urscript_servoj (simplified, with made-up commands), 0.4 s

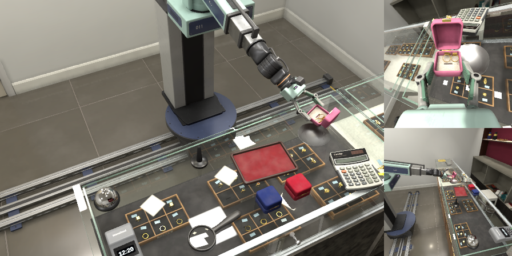R joints 0 78 77 34 -131 31 -39, 786 89 75, 77 39 -50, 27 -92 -29, 61. Torso joints 615. Camera 1544 -715 1049, -64 27 -71, 42 91 -3
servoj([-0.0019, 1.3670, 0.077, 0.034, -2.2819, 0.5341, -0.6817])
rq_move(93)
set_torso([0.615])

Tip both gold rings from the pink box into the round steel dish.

servoj([-0.0065, 1.3586, 0.078, 0.035, -2.2632, 0.5274, -0.6811])
rq_move(119)
